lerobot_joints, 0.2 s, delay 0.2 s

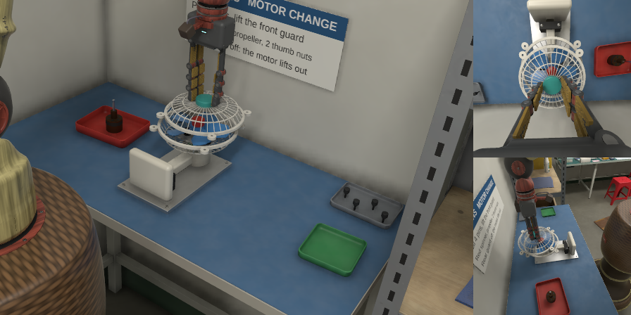R joints -12 17 30 87 0 46 0, 602 124 978, -1 0 -100, -20 98 0, 41. Torso joints 248. Base. Camera -216 -705 1565, 63 56 -54, 70 -71 9
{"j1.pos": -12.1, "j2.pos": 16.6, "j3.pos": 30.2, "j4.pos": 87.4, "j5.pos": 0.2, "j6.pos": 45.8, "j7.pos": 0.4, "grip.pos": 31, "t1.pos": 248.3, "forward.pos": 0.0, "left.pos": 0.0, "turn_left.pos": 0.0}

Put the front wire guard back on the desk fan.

{"j1.pos": -12.1, "j2.pos": 15.0, "j3.pos": 32.0, "j4.pos": 90.3, "j5.pos": 0.2, "j6.pos": 42.7, "j7.pos": 0.5, "grip.pos": 24, "t1.pos": 248.3, "forward.pos": 0.0, "left.pos": 0.0, "turn_left.pos": 0.0}
